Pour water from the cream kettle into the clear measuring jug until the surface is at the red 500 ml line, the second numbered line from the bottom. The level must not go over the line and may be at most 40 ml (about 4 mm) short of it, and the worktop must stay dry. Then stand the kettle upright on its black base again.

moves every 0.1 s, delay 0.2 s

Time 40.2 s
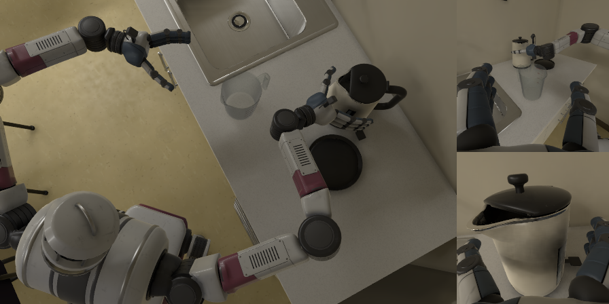C579 R590749341587517545546500411126t500405631i523593634m500593634r477594634e554720241 L465728359595514473472506404126t500576645i523426647m500426647r477426647e345709331

R502501495499486502500 L517505489500492512500
R503501495500486502500 L517505489500491513500
R502500496500485501500 L517505488500491513500
R503501496499485501500 L517505488500492513500
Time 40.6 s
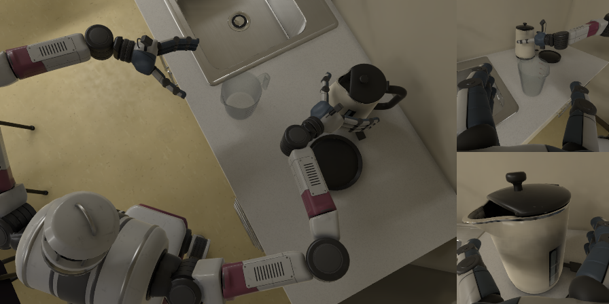C579 R590749339574520564565500424126t500405631i523593634m500593634r477594634e558723225 L473731354594531484483501401126t500576645i523426647m500426647r477426647e350696326

R503501496499486500500 L517505488500492513500
R503501496500486500500 L517506489500491513500
R504501497500485500500 L517506489500491512500
R505501497500485500500 L518506489500492512500
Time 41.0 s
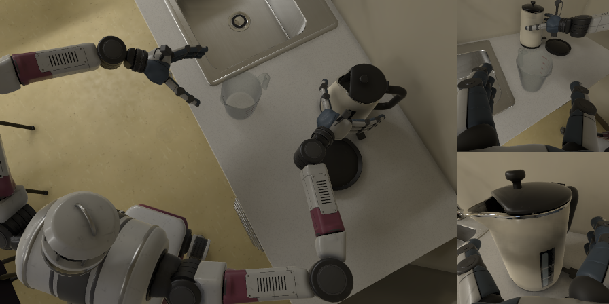C579 R591750338559521578580500440126t500405631i523593634m500593634r477594634e559726214 L480734350587549495495499400126t500576645i523426647m500426647r477426647e362682317

R504501497500486500500 L517505489500492512500
R503502497500487501500 L515504490500492511500
R504501497500488501500 L513504491501494510500
R503500498500490500500 L510504493500495508500
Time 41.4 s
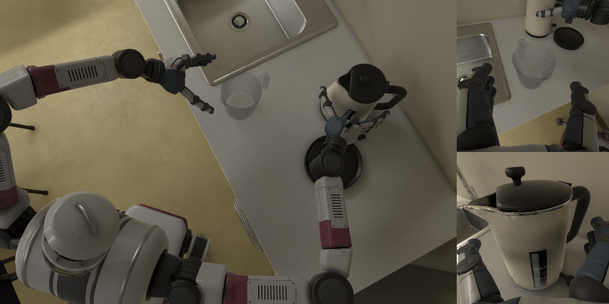C579 R592750337544521587589500455126t500405631i523593634m500593634r477594634e560728208 L486737346579561504506498400126t500576645i523426647m500426647r477426647e374673308

R502500499500493500500 L508503496500496505500
R501500499500495500500 L505501498500498503500
L502500498500499502500
hold
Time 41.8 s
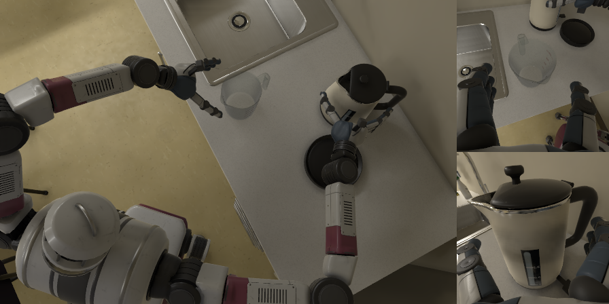C579 R593750337531521593595500468126t500405631i523593634m500593634r477594634e559728205 L490738343572569509513500401126t500576645i523426647m500426647r477426647e387669297

hold
hold
hold
Rm500499500r500499501 L503503500
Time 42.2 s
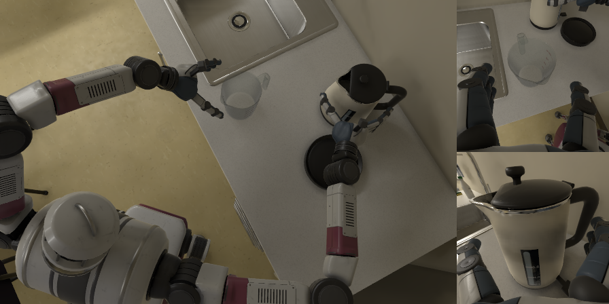C579 R593750336530521593595500469126t500405631i523593634m500593634r477594634e559728205 L490738343571570510514500401126t500576645i523426647m500426647r477426647e388668296

Rt500508505i500496502m500495502r500495503 L508507501
Rt500501501i500499500m500499500r500499501 L514513502
Rt500510506i500494503m500495503r500494503 L518517503
Rt500499500i500499500m500501500r500499500 L519519502
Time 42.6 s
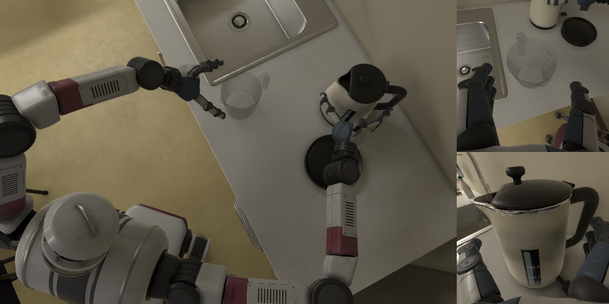C579 R593750336530521593595500469126t500408633i523592635m500590635r477592635e559728205 L493740343571570509513500401126t500576645i523426647m500426647r477426647e389669297

Rt500503502i500497502m500498502r500495502 L519519503
Rt500497498i500502499m500502499r500502499 L517516502
Rt500503502i500499501m500498501r500498501 L515514502
Rt500498499i500502499m500501499r500502499 L513513502
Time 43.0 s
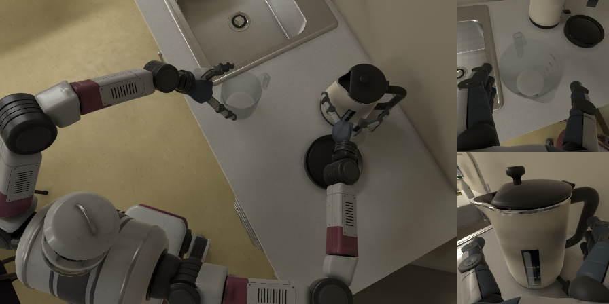C579 R593750337531521593595500469126t500410635i523589636m500590636r477588637e559728205 L501748344571570509513500401126t500576645i523426647m500426647r477426647e396676300

Rt500498499 L513513502
R501501500501499500500r500502499 L511510502
R501501500501498500500 L508508501
L504504500e499506507
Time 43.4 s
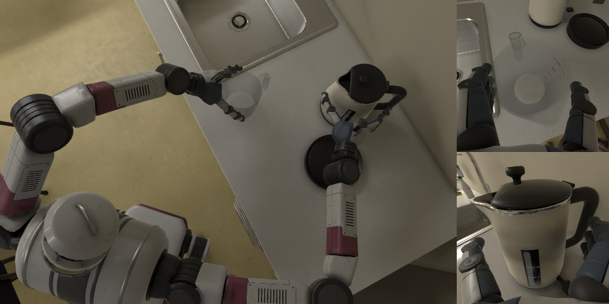C579 R593750337530521593595500469126t500409634i523591636m500590636r477590636e559729205 L507754345571570509513500401126t500576645i523426646m500426647r477426647e403682301

L502502500e492506512
Le490507515
L500500500e489507515
Le490507514
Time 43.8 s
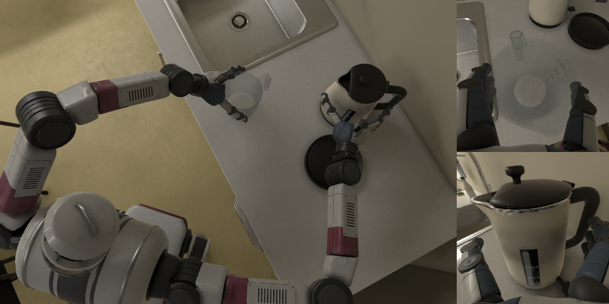C579 R593750337529520594596500470126t500408634i523591636m500590635r477590636e559729205 L508755345571570510514500401126t500576645i523425646m500426647r477426647e402684304

Li500501501e490508514
Le491510513
R500500500 Li500502501e492510513
Le492511513
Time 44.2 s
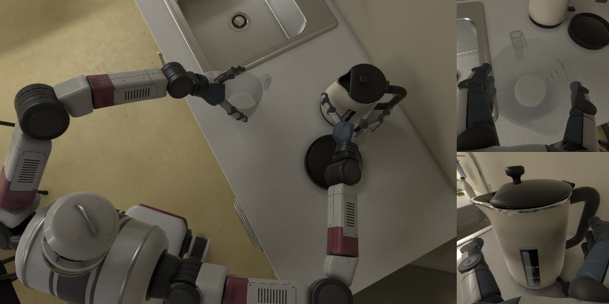C579 R593751337529520594596500470126t500408634i523591636m500590635r477590636e559729205 L508755345571570510514500401126t500576645i523425646m500426647r477426647e397688311

Le492513514
R500500501501498500500 Li500501500m500508500r500508500e492513513
R501501501502495499500 Lm500512500r500512500
R503502500503493499500 Lm500511500r500511500
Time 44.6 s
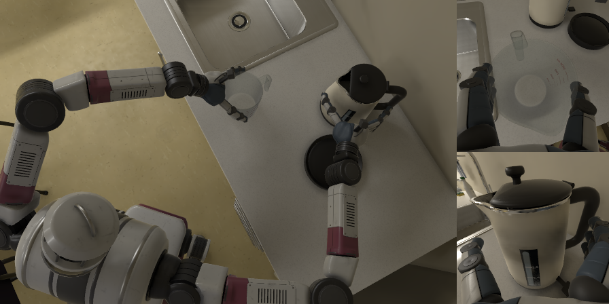C579 R593750337528520594596501471126t500408634i523591635m500590635r477590636e559728205 L508755345571570510514500401126t500576645i523426647m500428647r477428647e394693317

R503502499503492499500 Lt500499500m500503500r500503500
R503502500503491499500 Lt500492503i500503501m500499501r500498501
R503502501503491500500 Lt500491503i500504501
R503503500504491500500 Lt500491503i500506501m500502501r500501501
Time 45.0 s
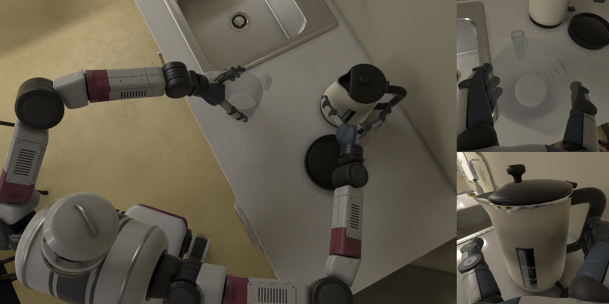C579 R594751337519516597598500481126t500408634i523591635m500590635r477590636e559729205 L508755345571570510514500401123t500576645i523427647m500435647r477437647e393693317

R503502500504491500500e501500507 Lt500496501i500504501m500502500r500501500
R503502500504491500500
R503501501504491500500 L500499501t500498500i500503501m500502500r500501500
R503502503504491500500 L500498500t500496501i500504501m500503501r500502500
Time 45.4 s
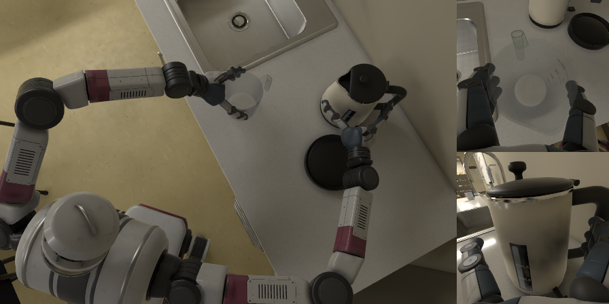C579 R595752337504510599600500496126t500408634i523591635m500590635r477590636e560730209 L508755345571570509514500401116t500569647i523430647m500435647r477436648e393694317

R503501508504492500500 L501496500t500495501i500505501m500504501
R501500511503493500500 L503494499t500494501i500505501m500505501r500503500
R500500510503495500500 L507492497t500493501i500505501m500506501r500503500
R500499508502497500500 L512493495t500493501i500505501m500507501r500504500
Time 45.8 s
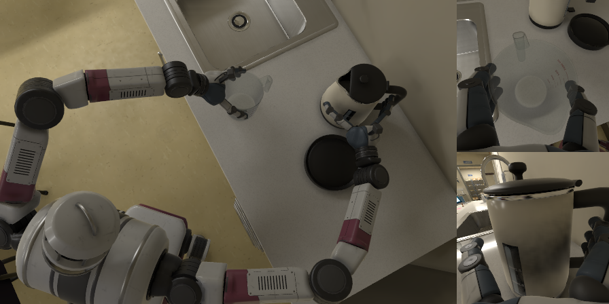C579 R595752340491505600600500509126t500408634i523591635m500590635r477590636e560729216 L509754345571570509514500401112t500566647i523433648m500436647r477438648e394693317

R500497506501498500500 L518496493t500492501i500505501m500508501r500504500
R500496505501499500500 L520499493t500490501i500506501m500509501r500505500
R500496504 L519501493t500488502i500506501m500510501
R500496502t500503503i500495503m500497503r500496503 L515502494t500486502i500507501m500511501r500506501e512510498
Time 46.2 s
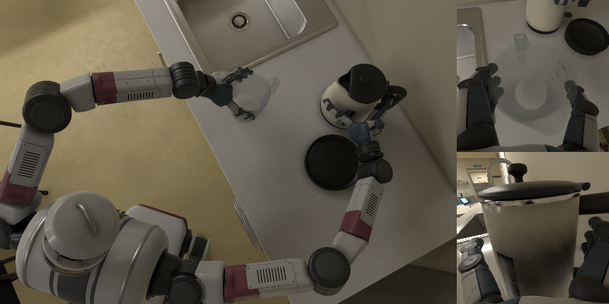C579 R595751343488503599599500512126t500408634i523591635m500590635r477590636e560730221 L514752343571570509513500401111t500566647i523435648m500437647r477440647e398694315

R500497501 L509505496t500485502i500507501m500512501r500507501e507508500
Rt500504503i500496503m500496503r500496503 L504507499t500484502i500507501e504505500
Rt500507505i500497503m500495504r500496503 L502508499t500483502i500507501m500513501r500508501
Rt500507505m500495504r500496503 L501505500t500490502i500504501m500507501r500504501
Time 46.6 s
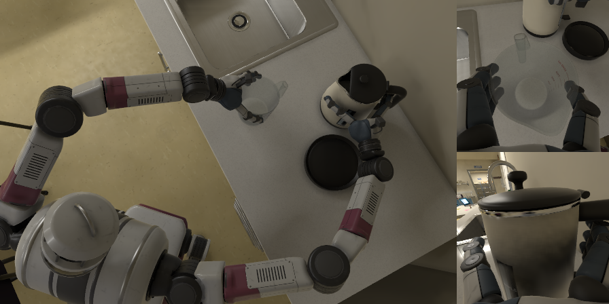C579 R595750343488502599599500512126t500410636i523587638m500588638r477587638e559729222 L520754341571570509514500401110t500565646i523436648m500438647r477441647e404698314

Rt500506504i500496503m500495503r500496503 Lt500499500i500500501m500501500r500501500
Rt500507504i500495504m500493504r500496503 Lt500502500i500498500m500499500r500498500
Rt500507504i500494504m500493504r500495503 Lt500503500i500498500m500497500r500497500
Ri500494503m500495503r500495503 Lt500503501i500497501m500496501r500496501
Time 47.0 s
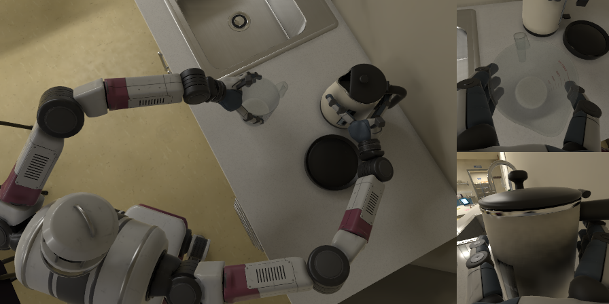C579 R595750343488502599599500512126t500416640i523584641m500583641r477583641e559729222 L520755341571569510514500401112t500566646i523435647m500437646r477441647e404698314

Ri500492504m500495503r500495503 Lt500507500i500494500m500492500r500490500
Rt500501500m500495502r500495502 Lt500505500i500494500m500494501
Rt500498499m500495502r500495503 Lt500507499i500494499m500494500r500491499
Ri500496501m500495501r500496502 Lt500504499i500498499
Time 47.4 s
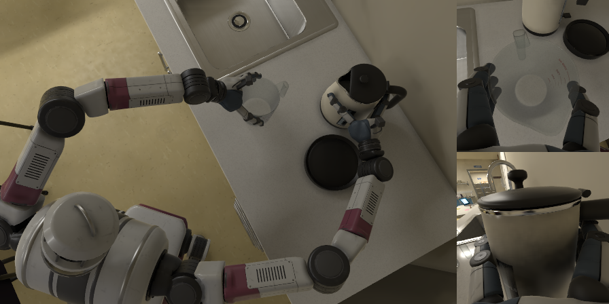C579 R595750343488502599599500512126t500422644i523576645m500576646r477577645e559729222 L520755341571570510514500401126t500573646i523428647m500429647r477431647e404698314

Ri500496501m500494501
Rt500499499i500494500m500495500r500502499 Li500501500
Ri500495500m500499500r500502499
Ri500495500m500501500
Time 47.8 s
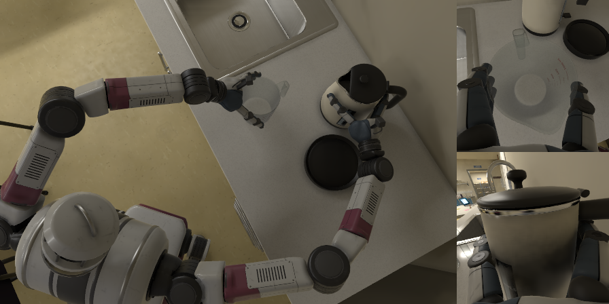C579 R596750343488502599599500512126t500420642i523571647m500570647r477575646e559729222 L520755341571570509514500401126t500577645i523426646m500426647r477426647e404698314

Ri500495500
Rt500508504i500498501m500496501r500497501 Lt500499500
Rt500520508i500492503m500489503r500491504
Rt500531509i500485504m500483504r500485505 L497498500t500499500
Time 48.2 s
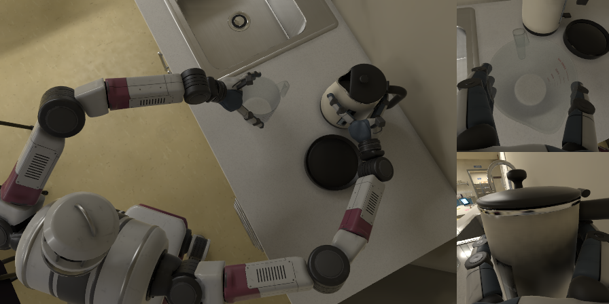C579 R595750343488502599599500512126t500420642i523568646m500571646r477577645e559729222 L520755341571570510514500401126t500577645i523426646m500426647r477426647e404698314

Rt500533507i500482503m500481504r500484505 L494494499
Rt500532506i500480502m500479503r500483505 L490490499
Rm500478503r500483505 L486487498
Ri500479503 L480482498
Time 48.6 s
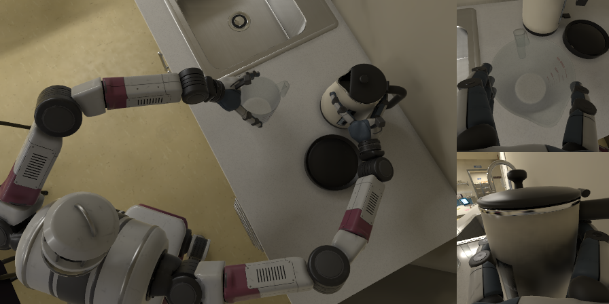C579 R595750343488502599599500512123t500429646i523567647m500569647r477573647e559729222 L518754341571570510514500401126t500576645i523426646m500426647r477426647e403697314

R500499500i500480503 L474476497
L469473499500502498500
L464473503500504494500
R500498500 L462477508500507491500
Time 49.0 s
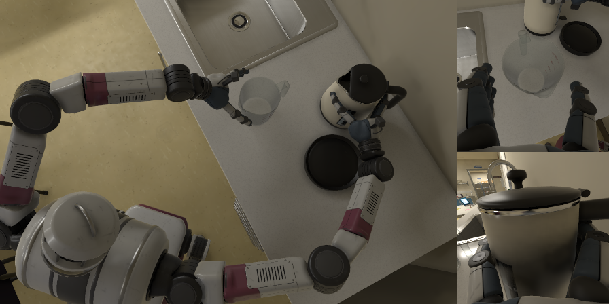C579 R595750343488502599599500512123t500428646i523566647m500569646r477573647e559729222 L507744340572569509513500401126t500576645i523426646m500426647r477426647e390686314

R500496500 L465485513500509488500
R500494500 L469491516499510486500
R500491500 L469492517499510485500
R499487500 L468492517500510485500
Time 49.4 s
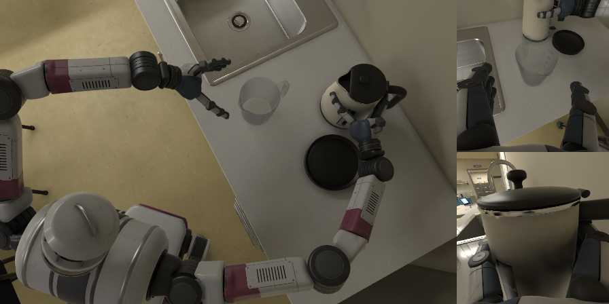C579 R596750343488503599599500512123t500428646i523566647m500569646r477573647e559729222 L494737343582558502503499400126t500576645i523426646m500426647r477426647e373688321

R498481499 L468492516500511485500e460559522
R498480499 L469493516500511485500e467561517
R500480500 L469494518500510485500e474557511
R500482500 L471494517500510485500
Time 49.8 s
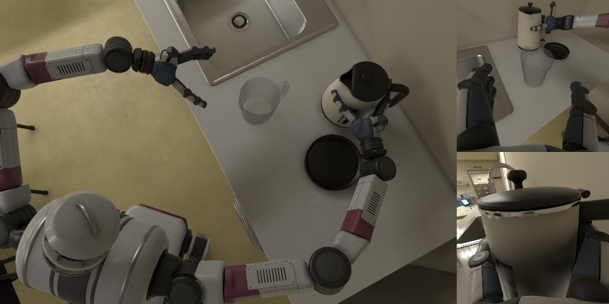C579 R595745343488502599599501512123t500428646i523566647m500569646r477573647e559727221 L482732350591539489488500401126t500576645i523426646m500426647r477426647e354709332

R499484499501500499500 L472493515500509486500
R498491499t500529506i500479503m500478504r500485505 L474494513500508487500
L479496511500507489500
L484497508500506492500
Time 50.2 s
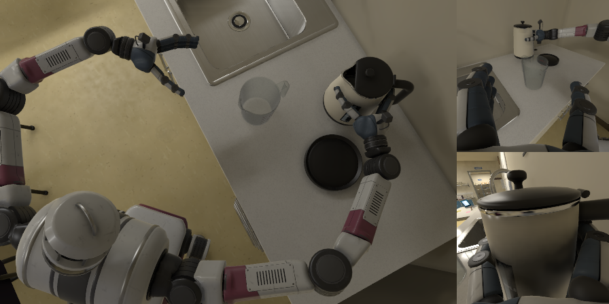C579 R595740343488502599599501512123t500428646i523566647m500569646r477573647e559725220 L470729357595520477475505403126t500576645i523426646m500426647r477426647e345729335

L489497505500504494500
L493498503499502496500
hold
L499500500500501500500
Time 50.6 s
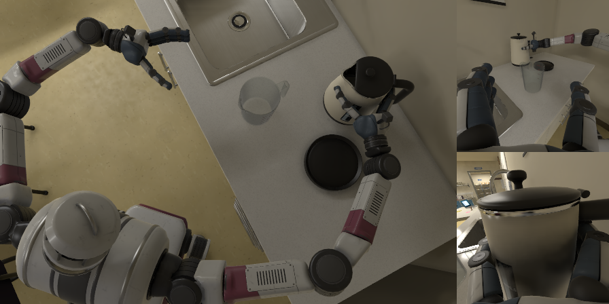C579 R596740343488502599599501512123t500428646i523566647m500569646r477573647e559725220 L463727361595509469469508405126t500576645i523426646m500426647r477426647e343738335

hold
L499500498500500500500
hold
hold
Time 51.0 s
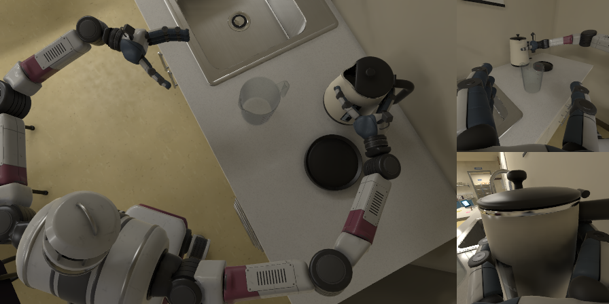C579 R596740344488502599599501512123t500428646i523566647m500569646r477573647e559725220 L463727361595509469468508406126t500576645i523426646m500426647r477426647e343738335

hold
hold
Rt500529506m500477504
R498496499 L498499499
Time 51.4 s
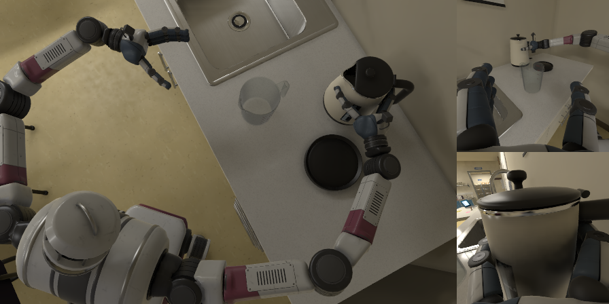C579 R596740344488502599599501512123t500428646i523566647m500569646r477573647e559725220 L463728361595509469468508406126t500576645i523426646m500426647r477426647e343738335

hold
hold
hold
R498496498500501499500
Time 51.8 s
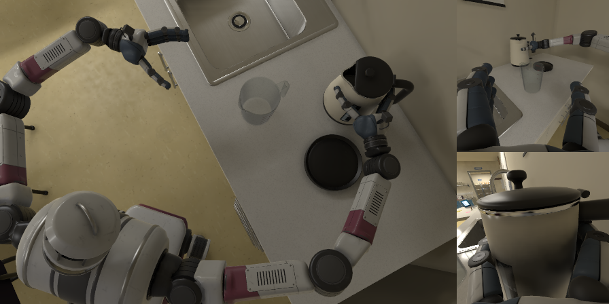C579 R595740344488502599599501512123t500428646i523566647m500569646r477573647e559725220 L463727361595509469468508406126t500576645i523426646m500426647r477426647e343738335

R497496497500503499500
R495496497499504499500 L499499498
R494496496499506499500
R492495495499508499500e501506480
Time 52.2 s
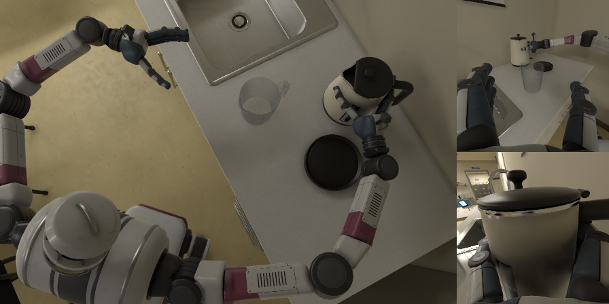C579 R595740343491502600600500509123t500428646i523566647m500568646r477573647e559725218 L463727361595508469468508406126t500576645i523426646m500426647r477426647e343738335

R491494494499509499500t500528506i500479503m500476504r500486504e501508480
R490493494498510499500
R489493494498511499500
R485493491498510497500
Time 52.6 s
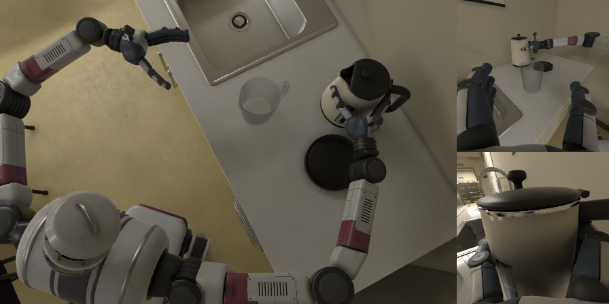C579 R592739341505505600600500495123t500428646i523566647m500568647r477572647e560727209 L463727360595509469468508406126t500576645i523426646m500426647r477426647e343738335

R481493488498509495500
R477492485498507492500
R474491483498504489500e497512480
R473491482498501488500r500488504
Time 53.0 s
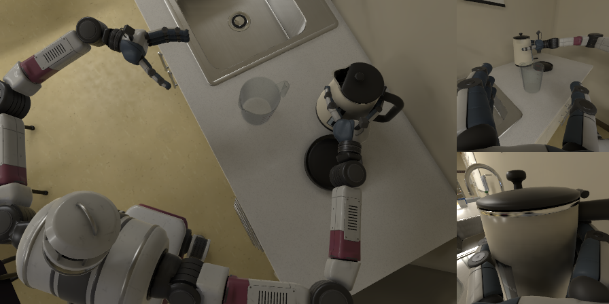C579 R585737336520507598598494480123t500427645i523566647m500568647r477572647e559729201 L463728360595508469468508406126t500576645i523426646m500426647r477426647e343738335

R473492483498499488500
R473490484498499487500
R474490485498499487500e497510486
R477491488498499487500e498506489
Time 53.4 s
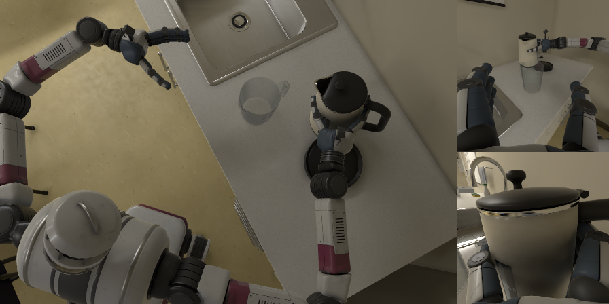C579 R574734328523507597595477479123t500427645i523565647m500567647r477571647e558737192 L463727360595509469468508406126t500576645i523426646m500426647r477426647e343739335

R479492491498499487500e499503493
R481493495497499487500m500478504r500490503
R483493499497499487500
R485492502498499487500
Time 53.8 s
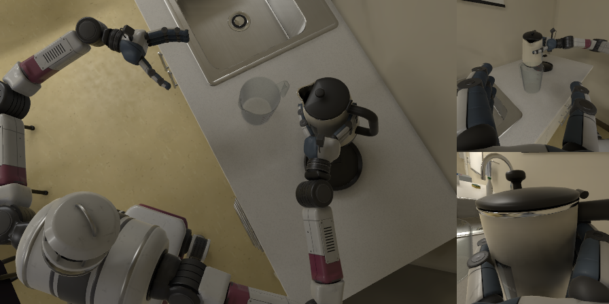C579 R566732324523506597591462481123t500426645i523565647m500567647r477571647e557738189 L463728360595508469468508406126t500576645i523426646m500426647r477426647e343738335

R485493503498499487500
R486494503497500486500
R486494503497500486500
R488493502497500486500
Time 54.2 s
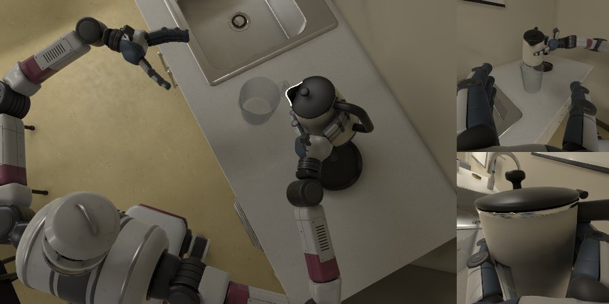C579 R560730325524505597582445483123t500426645i523564647m500566647r477570648e557737190 L463728360595509469468508406126t500576645i523426646m500426647r477426647e343738335

R489494502497500486500m500480503r500492502
R489494502496500487500
R490495502496500487500
R492494501497499487500
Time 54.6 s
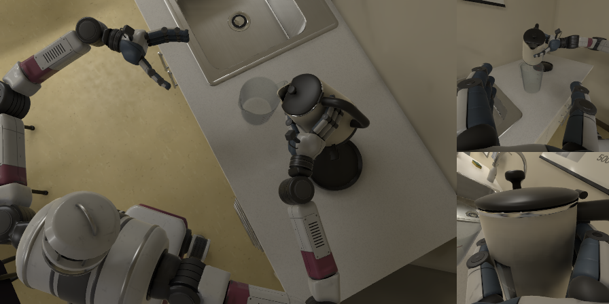C579 R556729326525505597572432485123t500425645i523564647m500566647r477570648e558735192 L463728360595509469468508406126t500576645i523426646m500426647r477426647e343738335

R493495501497500488500
R494495501498500490500i500482502r500494502
R494496501498500492500
R496496500498500493500
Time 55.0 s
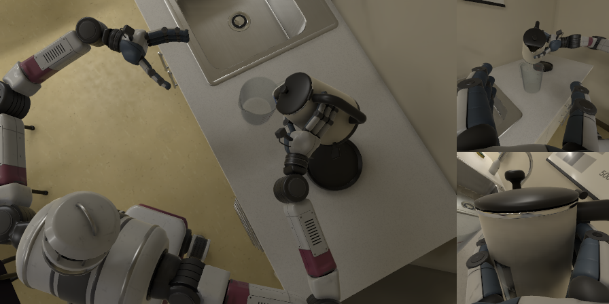C579 R553728327525506597561421489124t500425644i523564647m500566647r477569648e558733194 L463728360595508469468508406126t500576645i523426646m500426647r477426647e343738335

R497496500499500494500
hold
hold
hold
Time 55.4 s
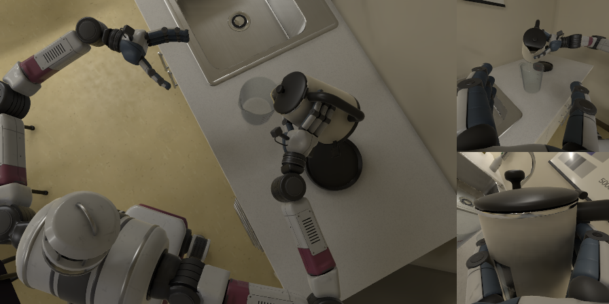C579 R552728328526505597557418490124t500425644i523564647m500566647r477569648e558733195 L463728360595508469468508406126t500576645i523426646m500426647r477426647e343738335

hold
hold
R498496499499500495500t500532508i500483503r500495502
R498496499499500494500
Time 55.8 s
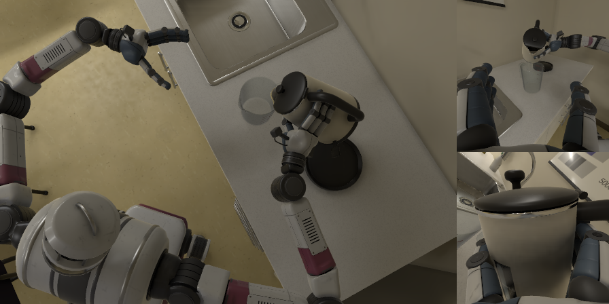C579 R552728328526506597557418490124t500425644i523564647m500566647r477569648e558733195 L463728360595508469468508406126t500576645i523426646m500426647r477426647e343738335

R497495500499501493500
R496495500498501492500
R495495500498501491500
R495495500498501490500
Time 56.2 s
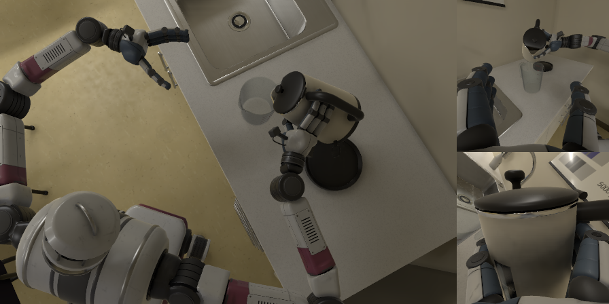C579 R551728328527505596553416490124t500424644i523564648m500566647r477570648e558732195 L463728360595509469468508406126t500576645i523426646m500426647r477426647e343738335

R495495500498501490500r500496501
R495495501498501490500
R495495501498501490500t500536507i500484502m500483502r500486504
R494495501497500490500
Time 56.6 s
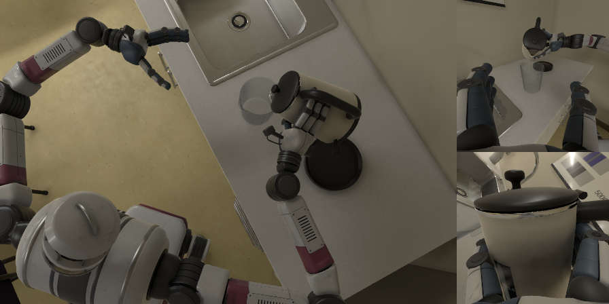C579 R549727328529505596542410492124t500424644i523563648m500566647r477570648e559731197 L463728360595509469468508406126t500576645i523426646m500426647r477426647e343738335

R494496500497500490500
R494496500498500490500
R495496500498500491500
R496495500498500492500
